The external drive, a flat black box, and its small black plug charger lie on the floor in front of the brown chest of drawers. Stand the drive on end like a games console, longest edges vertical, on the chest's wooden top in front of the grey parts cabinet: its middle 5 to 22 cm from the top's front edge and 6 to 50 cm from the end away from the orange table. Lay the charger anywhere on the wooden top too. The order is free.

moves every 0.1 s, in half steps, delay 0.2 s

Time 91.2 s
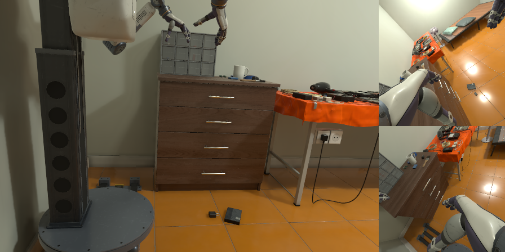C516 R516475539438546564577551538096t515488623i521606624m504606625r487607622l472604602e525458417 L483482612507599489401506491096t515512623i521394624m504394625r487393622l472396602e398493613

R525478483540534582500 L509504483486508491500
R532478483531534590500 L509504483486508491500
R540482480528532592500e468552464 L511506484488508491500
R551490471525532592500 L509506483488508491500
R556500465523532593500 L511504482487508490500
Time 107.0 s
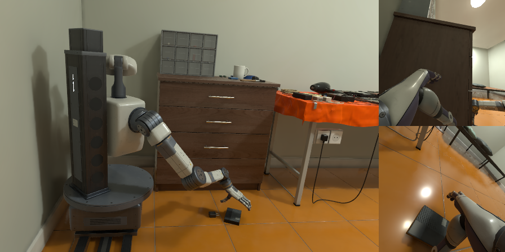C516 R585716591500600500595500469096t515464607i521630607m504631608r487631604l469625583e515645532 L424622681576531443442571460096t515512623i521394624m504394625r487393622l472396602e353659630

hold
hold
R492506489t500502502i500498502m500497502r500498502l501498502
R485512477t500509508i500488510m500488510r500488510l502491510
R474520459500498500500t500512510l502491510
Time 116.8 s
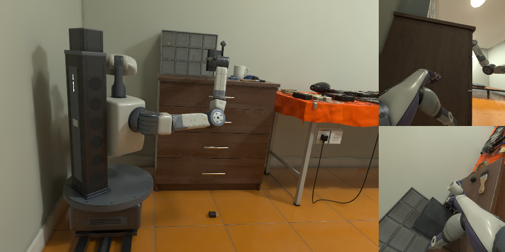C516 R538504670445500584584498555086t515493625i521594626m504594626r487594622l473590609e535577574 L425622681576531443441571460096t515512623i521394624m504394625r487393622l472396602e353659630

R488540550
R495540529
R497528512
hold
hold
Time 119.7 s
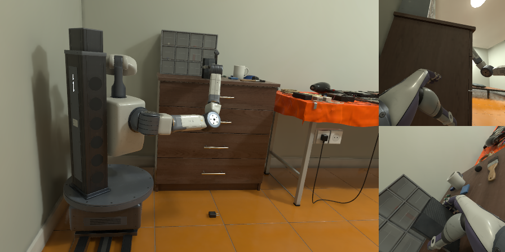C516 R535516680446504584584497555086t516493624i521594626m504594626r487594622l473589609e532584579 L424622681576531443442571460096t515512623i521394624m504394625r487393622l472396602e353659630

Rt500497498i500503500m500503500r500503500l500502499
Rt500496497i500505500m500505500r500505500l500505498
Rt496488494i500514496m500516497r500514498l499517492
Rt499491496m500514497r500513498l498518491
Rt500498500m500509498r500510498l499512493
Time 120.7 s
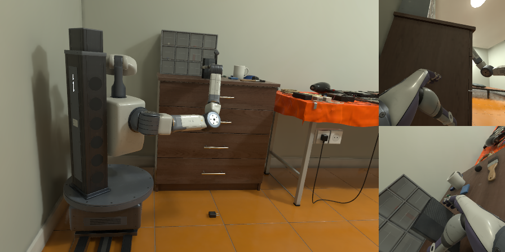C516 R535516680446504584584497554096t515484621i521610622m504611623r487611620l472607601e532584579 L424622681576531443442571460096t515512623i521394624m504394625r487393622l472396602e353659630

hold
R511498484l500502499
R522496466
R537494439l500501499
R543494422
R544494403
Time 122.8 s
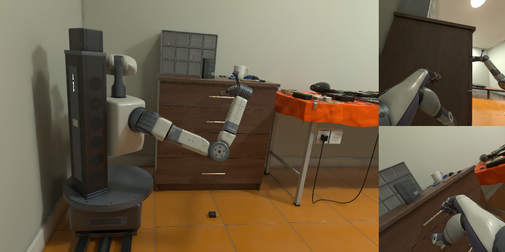C516 R556553614439537570567477571062t515507625i521585626m504584625r487586622l472603603e538612528 L424622681576531443442571460096t515512623i521394624m504394625r487393622l472396602e353659630

R497610477489484468500t500496500i500504500m500503500l500486506
R496612478489484468500l500490503
R497612477489484468500
R499612478488484471500
R499612478488484471500
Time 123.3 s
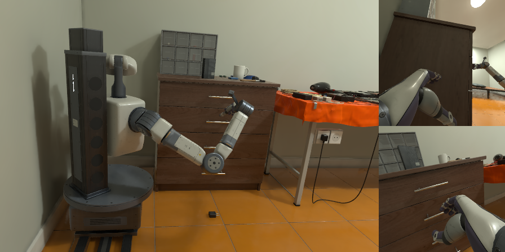C516 R555582608444560557549469581058t515511625i521583625m504584625r488585622l472588609e532623520 L424622681576531443442571460096t515512623i521394624m504394625r487393622l472396602e353659630

R497612480490486470500
R496610478490486470500
R496612478488486471500
R497614477489486473500
R496614478489486473500
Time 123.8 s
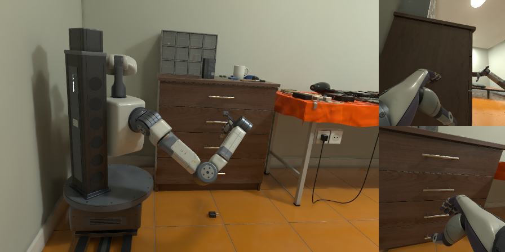C516 R555611602455578544529467590060t515509625i521584625m504584625r488585622l472587609e524631512 L424622681576531443442571460096t515512623i521394624m504394625r487393622l472396602e353659630

R496612478491486472500
R496612478491486472500
R497614477489486473500
R496614478491486474500
R496614478491488474500
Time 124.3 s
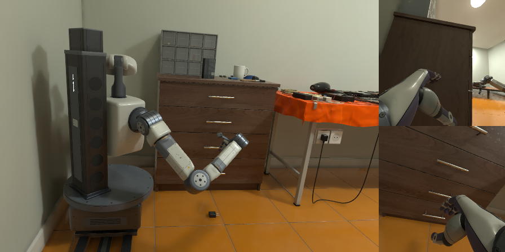C516 R555641596471590532510470595060t515509625i521584625m504584625r488585622l472587609e514638505 L424622681576531443442571460096t515512623i521394624m504394625r487393622l472396602e353659630

R495614476491488474500
R496614478491488474500
R495616481493488478500
R498616484494492482500
R497616487493494485500
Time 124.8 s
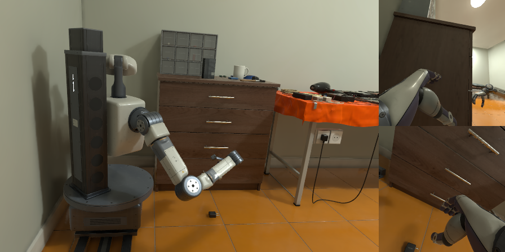C516 R554671590489597521494478597060t515509625i521584625m504584625r488585622l472587609e506643501 L424622681576531443442571460096t515512623i521394624m504394625r487393622l472396602e353659630

R498614491496496488500
R499612496498496494500
R499600498
R500582500499500498500
R500560500
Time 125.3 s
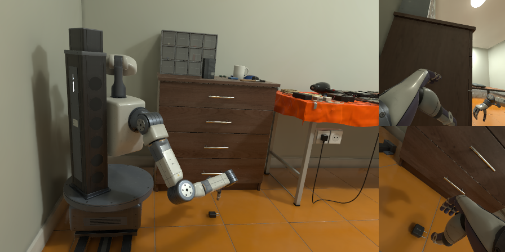C516 R554700587497598518487482597060t515509625i521584625m504584625r488585622l472587609e500649505 L424622681576531443442571460096t515512623i521394624m504394625r487393622l472396602e353659630

R500542500
R500522500
hold
hold
hold
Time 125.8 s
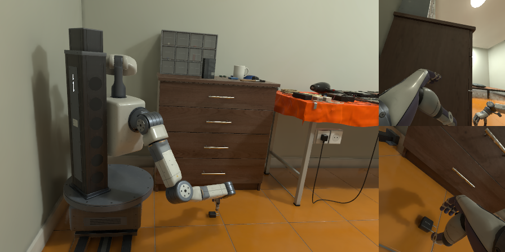C516 R554712587497598517487483598060t515509625i521584625m504584625r488585622l472587609e498651508 L424622681576531443442571460096t515512623i521394624m504394625r487393622l472396602e353659630

R497512502
R492528506
R487542513
R487546513
R487540510
R490530507
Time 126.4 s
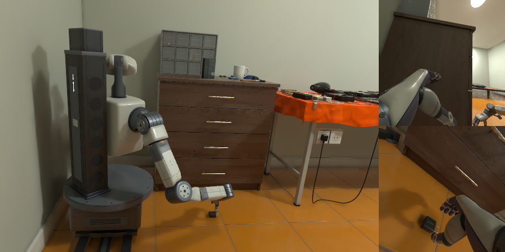C516 R552718588497598517487483598060t515509625i521584625m504584625r488585622l472587609e497653512 L424622681576531443442571460096t515512623i521394624m504394625r487393622l472396602e353659630

R496516505
hold
hold
hold
R499512498
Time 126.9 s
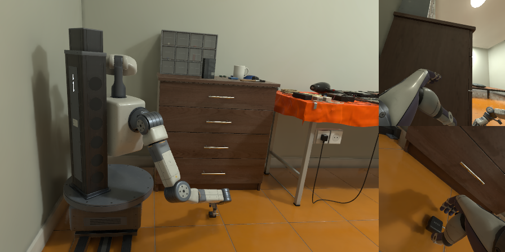C516 R551724590498598517487483598060t515509625i521584625m504584625r488585622l472587609e496654514 L424622681576531443442571460096t515512623i521394624m504394625r487393622l472396602e353659630

R499526498t500505500i500494500m500494500r500494500l500493500
R500530500t500511500i500488500m500488500r500488500l500487500
R501524502t500511500i500488500m500488500r500488500l500488500
R501514502t500511500i500488500m500488500r500488500l500488500
R500510500t500510500i500489500m500488500r500488500
Rt500503500i500499500m500499500r500495500l500495500
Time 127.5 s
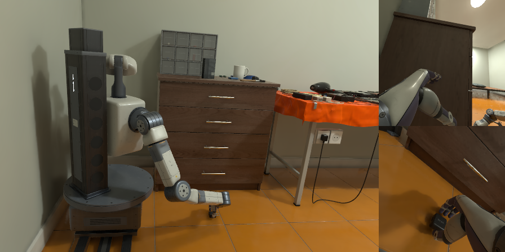C516 R551729590497598517487483598038t515520625i521572625m504572625r488573622l472574609e497655517 L424622681576531443442571460096t515512623i521394624m504394625r487393622l472396602e353659630

Rt500507498i500497499m500500499r500498500
Rt501516496i500493498m500498498
Rt501521494i499489497m500495498
Rm500494498
Rt501521495i499486497m500492498r500497500l500497500
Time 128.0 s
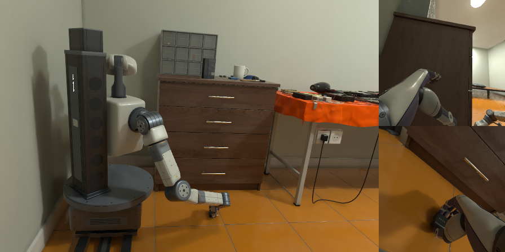C516 R551730590498598517487483598032t515523624i521570626m504570625r487565622l472567609e497655518 L424622681576531443442571460096t515512623i521394624m504394625r487393622l472396602e353659630

hold
R500492500l500498500
R499474498
R500446500
R500418503503500500500
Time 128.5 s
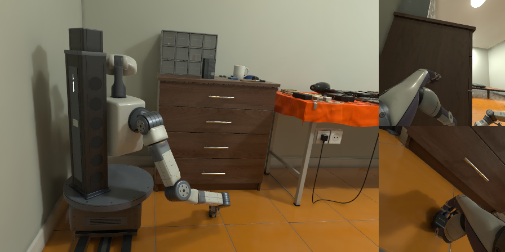C516 R551728590497598517487483598031t515523624i520569626m504569625r487564622l472564609e496654516 L425622681576531443442571460096t515512623i521394624m504394625r487393622l472396602e353659630

R498396504
R495386506506500501500
R492384509510500503500
R487386513514498502500
R487384515515498503500
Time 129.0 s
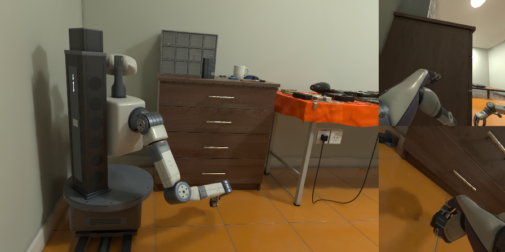C516 R550705591498598520487480597031t515523625i520569626m504569625r487563622l472564609e497651505 L424622681576531443442571460096t515512623i521394624m504394625r487393622l472396602e353659630

R483384518518498504500
R485386519518498504500e501494492
R483388521518498504500
R483386521518498504500
R483386518518498504500
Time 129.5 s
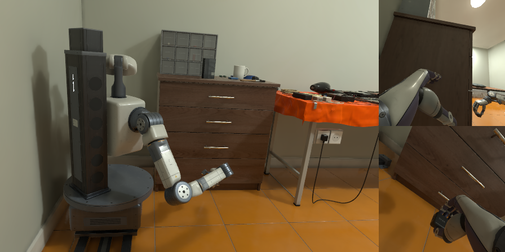C516 R546676596495594534486466593031t515523625i520569626m504569625r487563622l472564609e498648501 L424622681576531443442571460096t515512623i521394624m504394625r487393622l472396602e353659630

R483386518518498504500
R483386521518498504500
R483386521518498504500
R480386520518498504500
R479386519518500504500
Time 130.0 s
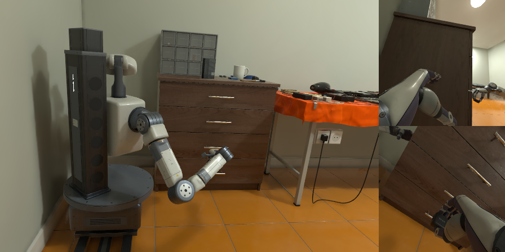C516 R541646601492587548486452586031t515523625i520569626m504569625r487563622l472564609e502646502 L424622681576531443442571460096t515512623i521394624m504394625r487393622l472396602e353659630

R479388519515500503500
R477386520514498502500
R477388520514498502500
R476388518514498502500e544480534
R473388518512498503500
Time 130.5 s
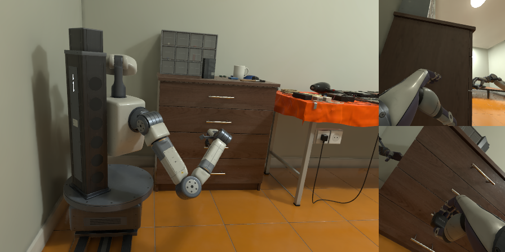C516 R536617607490580559486440579031t515523625i520569626m504569625r487563622l472564609e512641507 L424622681576531443442571460096t515512623i521394624m504394625r487393622l472396602e353659630

R472388519512498503500
R472386519511498502500
R472388519510500503500
R472388519510500503500
R471390517508498501500
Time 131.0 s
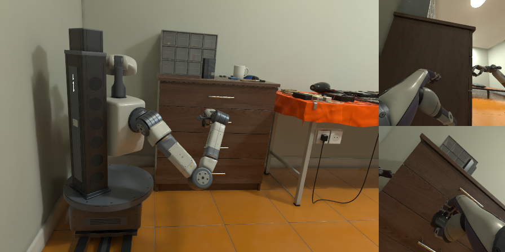C516 R528585612487573567486431572031t515523625i520569626m504569625r487563622l472564609e525631516 L425622681576531443441571460096t515512623i521394624m504394625r487393622l472396602e353659630

R471390517508498501500e547436552
R468388517507498502500e545430559
R466388518507498502500
R466386518507500502500
R466388518507500502500
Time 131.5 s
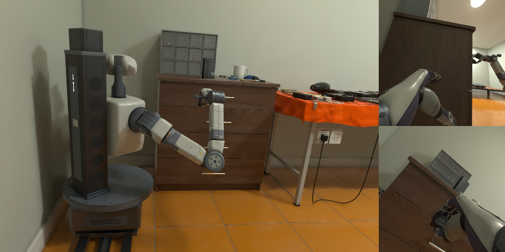C516 R521559617485569571486427567031t515523625i520569626m504569625r487563622l472564609e538613530 L425622681576531443441571460096t515512623i521394624m504394625r487393622l472396602e353659630

R466390518506498501500
R466388518507498500500
R464388522
R457392530500500500500
R450406546492498499500
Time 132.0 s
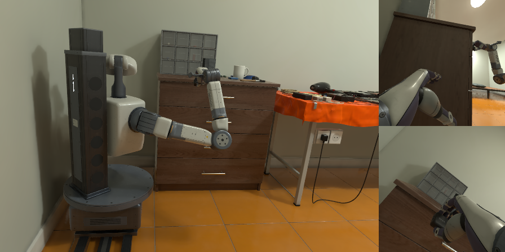C516 R512527622484565574486424564031t515523625i520569626m504569625r487563622l472564609e543590545 L425622681576531443441571460096t515512623i521394624m504394625r487393622l472396602e353659630

R442424562484498495500
R437450576474500492500
R434478585466500491500
R438502587463500491500
R443516586461500492500
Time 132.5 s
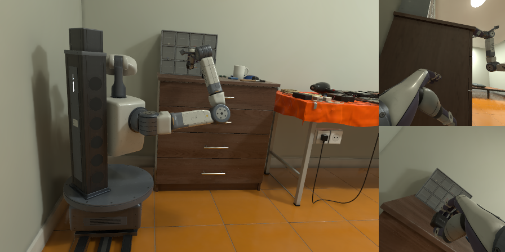C516 R499511636486576563483435574031t515523625i520569626m504569625r487563622l472564609e537561565 L424622681576531443441571460096t515512623i521394624m504394625r487393622l472396602e353659630

R447526583463500491500
R452534582463500491500
R463544576466500491500
R471548567470500493500
R482546552477500493500
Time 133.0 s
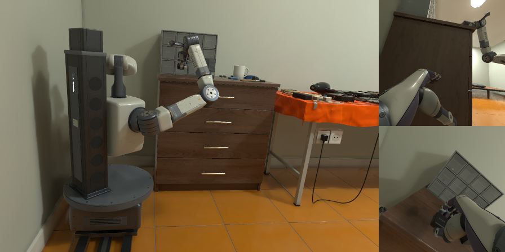C516 R485518657492594533479466591031t515523625i520569626m504569625r487563622l472564609e522547582 L425622681576531443441571460096t515512623i521394624m504394625r487393622l472396602e353659630

R488538537484500495500
R493524523490500497500
hold
hold
hold
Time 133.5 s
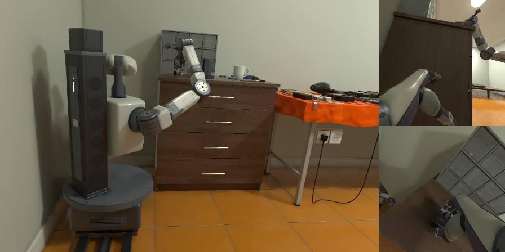C516 R482528667496598517478482596031t515523625i520569626m504569625r487563622l472564609e516546588 L424622681576531443441571460096t515512623i521394624m504394625r487393622l472396602e353659630

hold
R500500500
R500504500
R500508500
R500510500
R500510500
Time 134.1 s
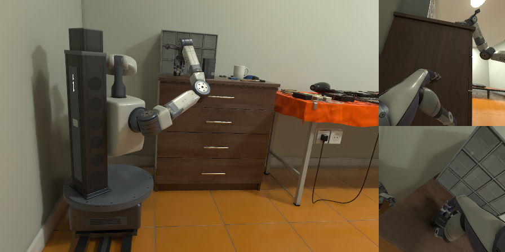C516 R482528667496598517478482596031t515523625i520569626m504569625r487563622l472564609e516547588 L424622681576531443442571460096t515512623i521394624m504394625r487393622l472396602e353659630

R501510502
R501510502
R500500500
hold
Rt500521494i500486496m501493498
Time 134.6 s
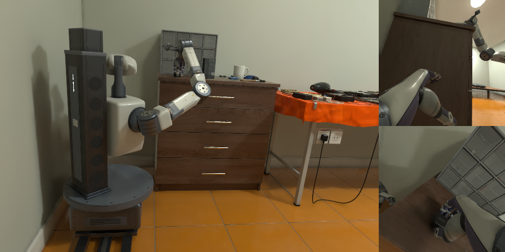C516 R482530667496598518478482596031t515523624i520569626m504569625r487563622l472564609e517548588 L424622681576531443442571460096t515512623i521394624m504394625r487393622l472396602e353659630

hold
hold
hold
R500498500t501516496i500490497m500495498
R500496500t500505499i500497499m500498499r500500499
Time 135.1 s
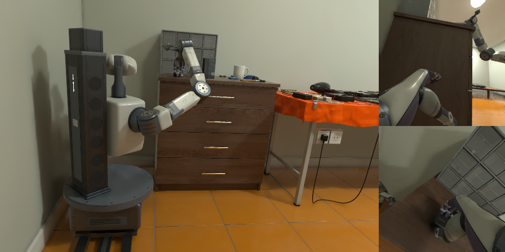C516 R482530667496598517478482596031t514523624i521568626m504569625r487563622l472564609e517548588 L424622681576531443442571460096t515512623i521394624m504394625r487393622l472396602e353659630

Rt500499500i500501500m500501500r500501500l500501500
R500496500t500497500i500503500m500503500r500504500l500504500
R502484499t500496500i500505500m500505500r500506500l500506500e497478490
R502464493t501488500i500514500m500513500r500517500l500514500e492460483
R506440478506502501500t501491500i500511500m500510500l500514500e495456476
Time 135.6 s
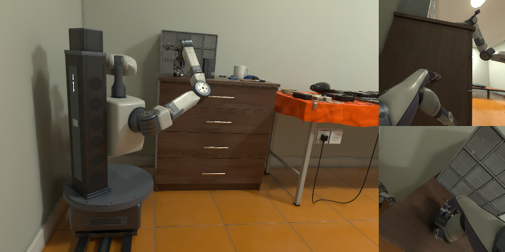C516 R482528667496598517477482596038t514519624i521572625m504572625r487567622l472568609e517546588 L425622681576531443442571460096t515512623i521394624m504394625r487393622l472396602e353659630

R510428460512500503500t500495500r500511500l501509500e504466472
R517430439522500506500l500506500
R522438423530500507500t500501500l500504500
R522450423530500507500
R517462434525500506500
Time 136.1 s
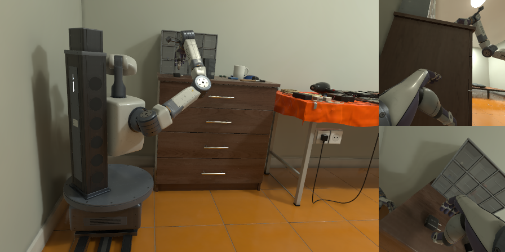C516 R485512656493595531479468592057t515511625i521583626m504582625r487583622l472584609e521540579 L424622681576531443442571460096t515512623i521394624m504394625r487393622l472396602e353659630

R512474453519500505500
R509480466514500505500
R505490484
R501496494
R500500500500500500500
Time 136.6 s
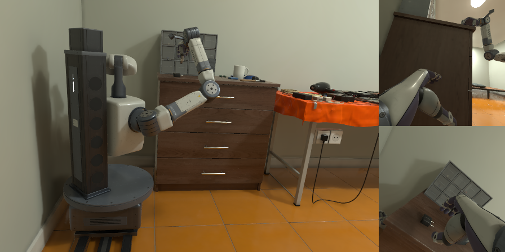C516 R488505645489588546480453586056t515511625i521583626m504582625r487583622l473585609e528544571 L424622681576531443442571460096t515512623i521394624m504394625r487393622l472396602e353659630

hold
hold
hold
hold
hold
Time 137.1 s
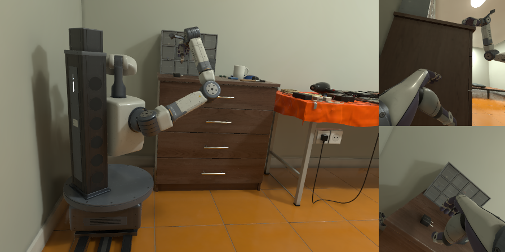C516 R488505645489588546480453586056t515511625i521583626m504582625r487583622l473585609e528544571 L424622681576531443442571460096t515512623i521394624m504394625r487393622l472396602e353659630

hold
hold
hold
